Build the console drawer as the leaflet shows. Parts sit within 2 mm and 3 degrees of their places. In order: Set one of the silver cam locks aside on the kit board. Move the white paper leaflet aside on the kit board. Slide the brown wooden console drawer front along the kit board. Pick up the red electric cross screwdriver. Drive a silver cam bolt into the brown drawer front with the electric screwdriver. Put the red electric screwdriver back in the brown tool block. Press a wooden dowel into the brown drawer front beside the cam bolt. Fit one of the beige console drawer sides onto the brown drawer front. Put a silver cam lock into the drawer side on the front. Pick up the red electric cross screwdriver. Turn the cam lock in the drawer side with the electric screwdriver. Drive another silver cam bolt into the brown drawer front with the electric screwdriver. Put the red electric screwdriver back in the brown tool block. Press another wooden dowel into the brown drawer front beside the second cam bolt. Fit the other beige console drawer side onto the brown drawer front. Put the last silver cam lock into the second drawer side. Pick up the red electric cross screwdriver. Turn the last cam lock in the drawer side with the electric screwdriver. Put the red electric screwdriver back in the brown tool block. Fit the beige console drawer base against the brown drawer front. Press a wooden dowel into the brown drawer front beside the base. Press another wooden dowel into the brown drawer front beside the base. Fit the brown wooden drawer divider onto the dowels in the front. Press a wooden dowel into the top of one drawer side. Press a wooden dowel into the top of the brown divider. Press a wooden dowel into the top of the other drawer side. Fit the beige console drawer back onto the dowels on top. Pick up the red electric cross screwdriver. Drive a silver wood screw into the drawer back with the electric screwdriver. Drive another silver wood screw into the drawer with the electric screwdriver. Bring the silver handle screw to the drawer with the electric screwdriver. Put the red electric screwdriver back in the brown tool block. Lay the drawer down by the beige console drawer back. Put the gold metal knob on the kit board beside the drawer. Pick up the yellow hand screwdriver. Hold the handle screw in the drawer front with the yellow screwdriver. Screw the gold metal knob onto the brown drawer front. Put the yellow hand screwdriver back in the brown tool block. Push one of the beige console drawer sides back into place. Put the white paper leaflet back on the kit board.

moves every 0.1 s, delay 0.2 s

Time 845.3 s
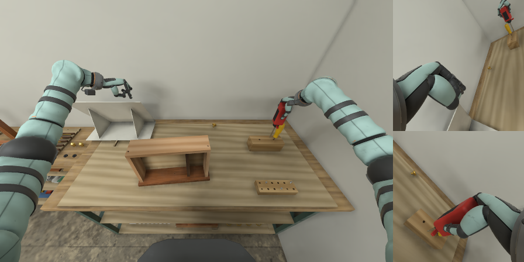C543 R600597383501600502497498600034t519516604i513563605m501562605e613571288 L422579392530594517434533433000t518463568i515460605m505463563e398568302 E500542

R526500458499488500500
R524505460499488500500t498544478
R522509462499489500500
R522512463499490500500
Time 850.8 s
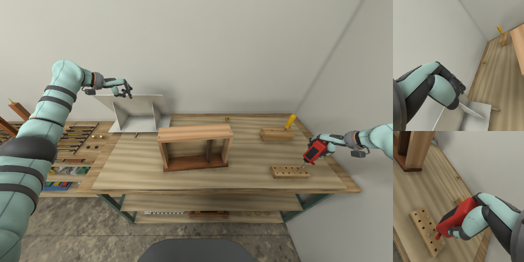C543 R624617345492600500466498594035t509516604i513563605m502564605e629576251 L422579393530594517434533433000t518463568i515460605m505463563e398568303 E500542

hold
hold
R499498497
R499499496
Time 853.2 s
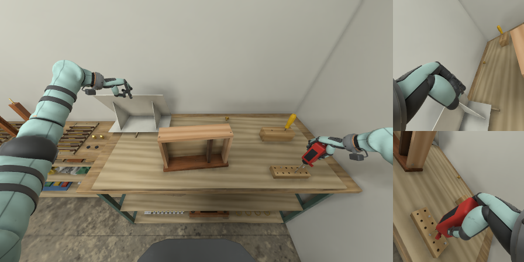C543 R624619344492600500466497594035t509516604i513563605m502564605e629578251 L422579393530594517434533433000t518463568i515460605m505463563e399568303 E500542

R500499498
R500498498
Rt507544479m501480493
R499497498
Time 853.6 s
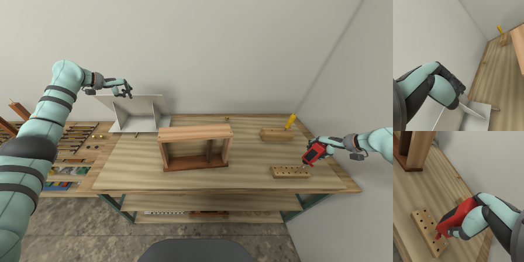C543 R624619344492600500465497594035t509516604i513563605m502564605e629578250 L422579393530594517434533433000t518463568i515460605m505463563e398567303 E500542

R499496498
R499494499i504469489m503482494
R499493499
R498493498i502470489
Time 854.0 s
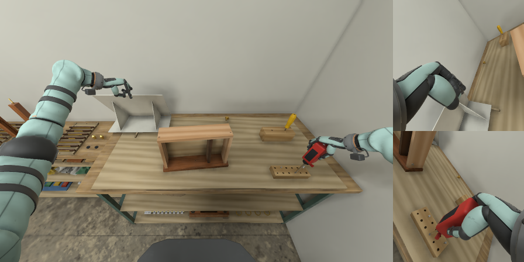C543 R624619344492600500465497594035t510516604i513563605m499564605e629577250 L422579393530594517434533433000t518463568i515460605m505463563e398568302 E500542

R498493498t506545478i498475491m501480492
R499493499i495477492m501479492
R499491499i494478493
R499490499t508545478i497475492
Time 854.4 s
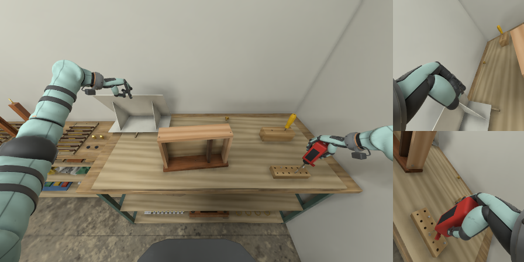C543 R624617344492600500466498594035t509516604i523562605m502565605e629576250 L422579393530594517434533433000t518463568i515460605m505463563e398568303 E500542

R499489499
R499487498
R499486498t509545478
R499486499
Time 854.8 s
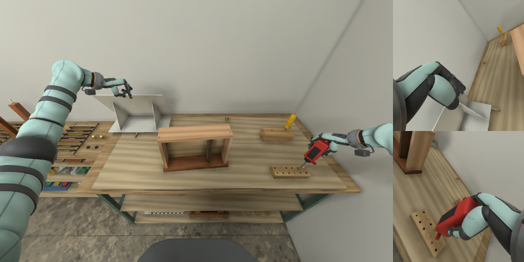C543 R624613344492600500465498594035t509516604i522562605m503565605e629575250 L422579393530594517434533433000t518463568i515460605m505463563e398568302 E500542

R499486499
R499485499
R499485499t509545478i495475491
R499487498
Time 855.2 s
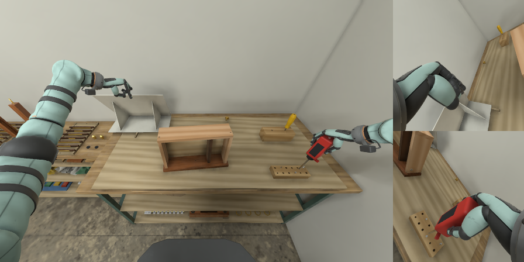C543 R624608344492600500465498594035t510516604i522562605m503564605e630571250 L422579393530594517434533433000t518463568i515460605m505463563e398568303 E500542

R499491498
Rt509545478i498472490
hold
hold
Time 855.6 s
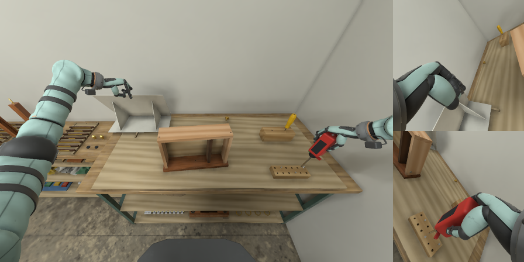C543 R624605344492600500465498594035t512515604i517563605m502563605e631569250 L422579393530594517434533433000t518463568i515460605m505463563e398568303 E500542

Rm502482493
R499499499
R499505500500500499500
R499512500500500498500t503546477m502483493
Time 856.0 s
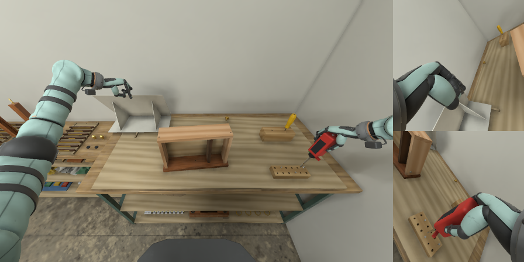C543 R624605344492600500465498594035t516515604i515563605m501562605e631570250 L422579393530594517434533433000t518463568i515460605m505463563e398568303 E500542

R499516500500500498500
R499517500500500498500
R499515501500500498500t502545477
R499512500500500498500
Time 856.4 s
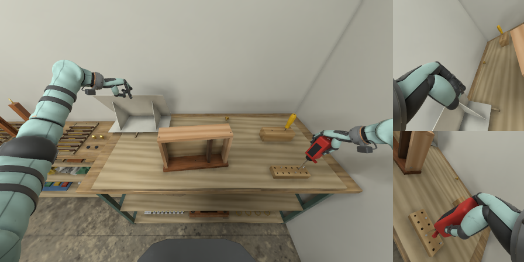C543 R624612344494600499465499594035t515515604i515563605m501562605e630572251 L422579393530594517434533433000t518463568i515460605m505463563e398568303 E500542

R499506499
hold
hold
hold
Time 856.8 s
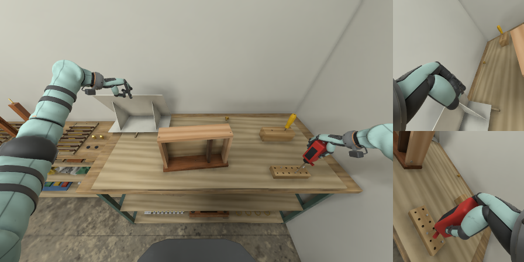C543 R624617345496600499465500594035t514515604i515563605m501562605e629576251 L422579393530594517434533433000t518463568i515460605m505463563e398568302 E500542

R498497499t502545478i502471490
R497498499
hold
R498498498i494475491m501480492
R499498498t508545478i493477492m500478492
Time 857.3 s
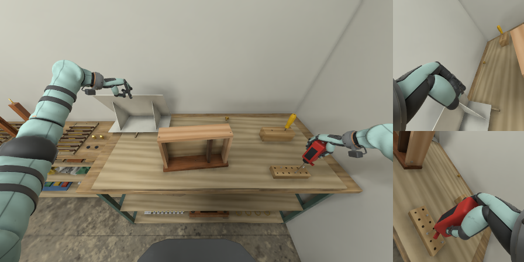C543 R624617345496600499465499594035t510515604i524562605m503564605e629576252 L422579393530594517434533433000t518463568i515460605m505463563e398568302 E500542

R499499499
R499499499t509545478i497474490m501479492
hold
R499499498
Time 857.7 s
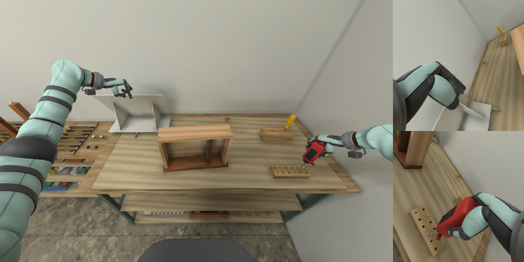C543 R624618345496600499465499594035t509516604i520563605m501564605e629576252 L422579393530594517434533433000t518463568i515460605m505463563e398568303 E500542

Rt509545478i500472490
R499499499
hold
R499498499
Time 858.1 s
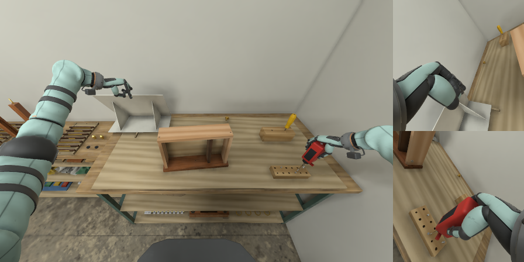C543 R624619345496600499465499594035t510516604i518563605m501564605e629577251 L422579393530594517434533433000t518463568i515460605m505463563e398568302 E500542

R499498498
R499499498
hold
hold
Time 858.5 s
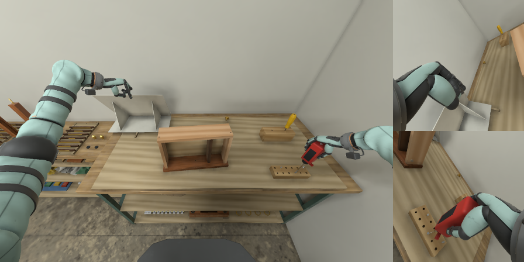C543 R624619345496600499465499594035t511515604i522562605m502564605e629577251 L422579393530594517434533433000t518463568i515460605m505463563e398568302 E500542

R498498499
hold
Rt509545478
R499497498
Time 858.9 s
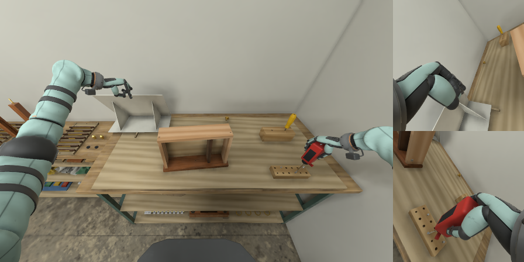C543 R624620345496600499465499594035t511515604i522562605m502564605e629577251 L422579393530594517434533433000t518463568i515460605m505463563e398568302 E500542

hold
R499496498
R498495499
R498495499
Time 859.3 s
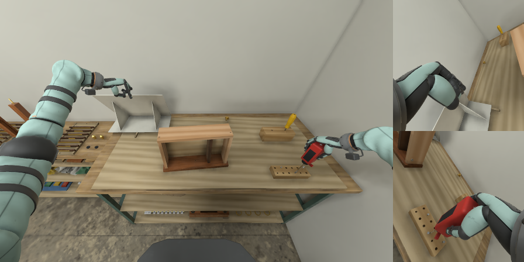C543 R624620345497600499465499594035t512515604i522562605m502564605e629577251 L422579393530594517434533433000t518463568i515460605m505463563e398568302 E500542

R499495498
R499494498t509546477i495472489m502480493
hold
R498495499
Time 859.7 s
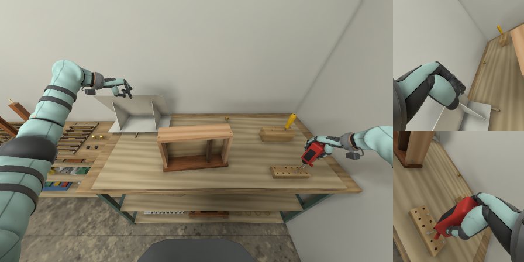C543 R624619345497600499465499594035t512515604i522562605m502564605e629577251 L422579393530594517434533433000t518463568i515460605m505463563e398568302 E500542

R498495499
R499494498500500501500
R499494498
R499493499
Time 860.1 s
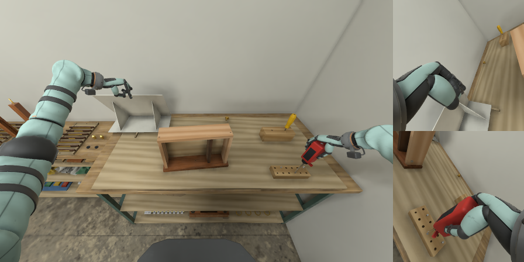C543 R624618345496600499465499594035t517515604i520563605m503562605e629576252 L422579393530594517434533433000t518463568i515460605m505463563e398568302 E500542

R499492499
R499491499
R499490498t503546477i497471489
R499489498
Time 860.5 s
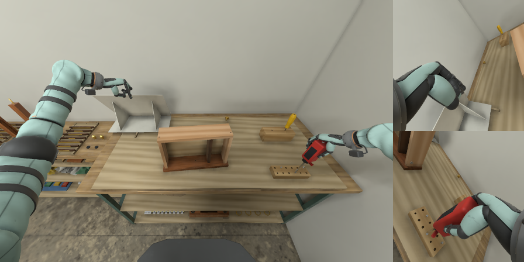C543 R624616345496600499465499594035t517515604i520563605m503562605e629575252 L422579393530594517434533433000t518463568i515460605m505463563e398568302 E500542

R499487498
R499486499t502546477i503472490
R499486499
R499486499t500546477
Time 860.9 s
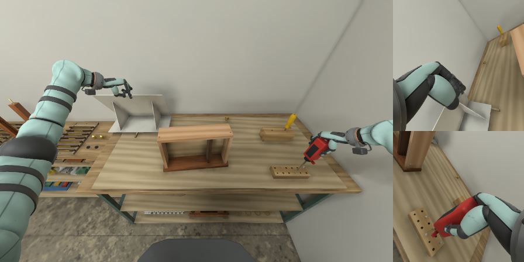C543 R624613345496600499465499594034t518515604i513563605m502561605e630573251 L422579393530594517434533433000t518463568i515460605m505463563e398568302 E500542

R499486499
R498486499
R499487498
R499490498i496471489
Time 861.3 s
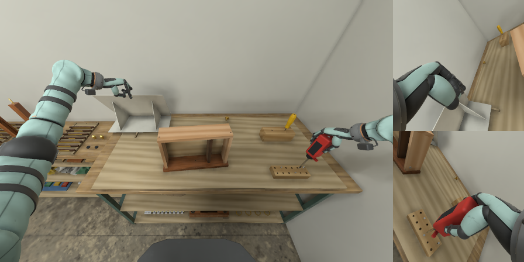C543 R624607345496600499465499594035t515515604i521563605m503563605e630570252 L422579393530594517434533433000t518463568i515460605m505463563e398568302 E500542

hold
hold
hold
Rt509546477i489472488m499479492
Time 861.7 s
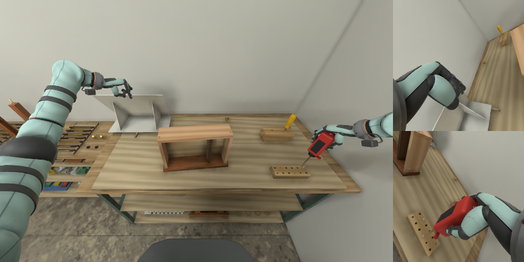C543 R624605345496600499465499594035t512515604i527561605m505564605e631569252 L422579393530594517434533433000t518463568i515460605m505463563e398568303 E500542

hold
R499498499
Rt508546477i501472490
Ri504473491
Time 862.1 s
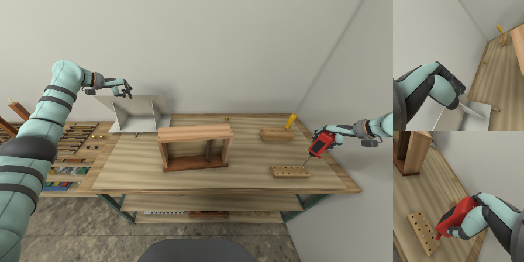C543 R624605345496600499465499594035t513515604i514563605m503562605e630569252 L422579393530594517434533433000t518463568i515460605m505463563e398568302 E500542

hold
R499497498500500499500
Rt503546477i499471489m501482493
R501500499
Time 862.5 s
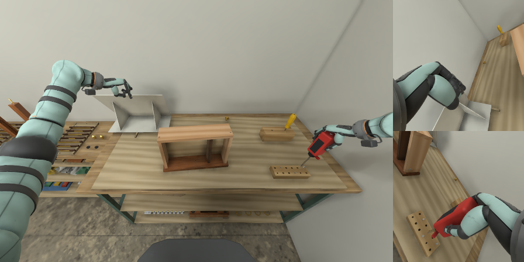C543 R624605345496600499465499594035t516515604i518563605m503562604e630569252 L422579393530594517434533433000t518463568i515460605m505463563e398568302 E500542

R502504499
R501508499
R500511499
R499512499
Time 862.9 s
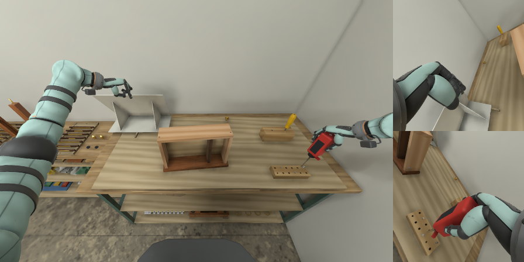C543 R624606345496600499465500594035t516515604i522562605m505562605e630570252 L422579393530594517434533433000t518463568i515460605m505463563e398568303 E500542

R499512498i494471488m499482493
R499510498
R498508498
R498505499i490470487
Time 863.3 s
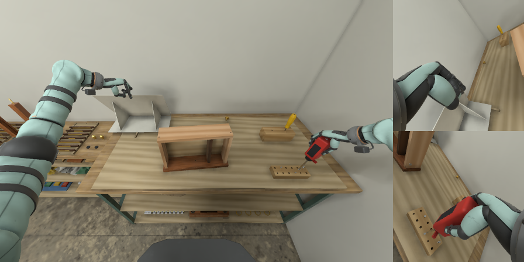C543 R625613345496600499465500594035t515515604i524562605m505563605e630573252 L422579393530594517434533433000t518463568i515460605m505463563e398568302 E500542

R499502499
R499500499
R499499498t507546477i499471489
R499498498i501472490
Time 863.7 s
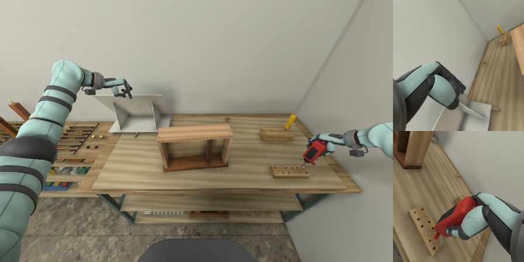C543 R624617345496600499465500594035t513515604i517563605m504563605e629575252 L422579393530594517434533433000t518463568i515460605m505463563e398568303 E500542

Ri503473491
hold
hold
R498497499t501546477i502472490m502483494
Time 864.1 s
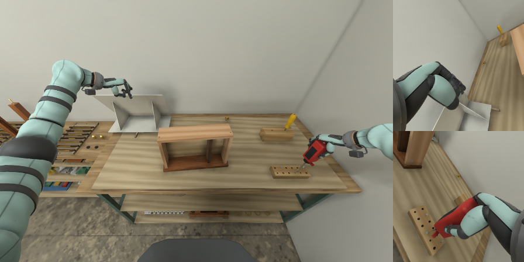C543 R625617345496600499465500594034t517515604i512563605m502561604e629576252 L422579393530594517434533433000t518463568i515460605m505463563e398568302 E500542

R497497499
R497498498
hold
R498497498
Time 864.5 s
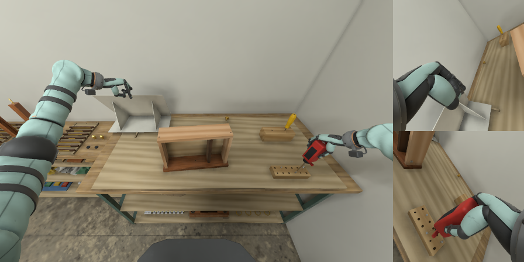C543 R624617345496600499465500594035t516515604i514563605m503562604e629576252 L422579393530594517434533433000t518463568i515460605m505463563e398568302 E500542

hold
Rt501546477
hold
hold
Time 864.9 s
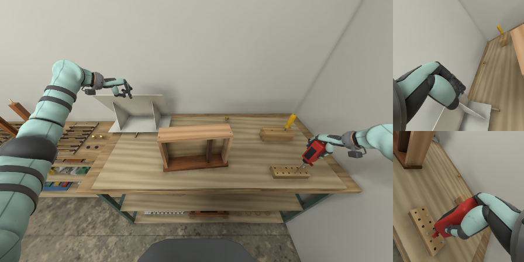C543 R624617345496600499465500594035t515515604i514563605m503562604e629576251 L422579393530594517434533433000t518463568i515460605m505463563e398568303 E500542

hold
R498498499
R498499499t501546478
R499499498
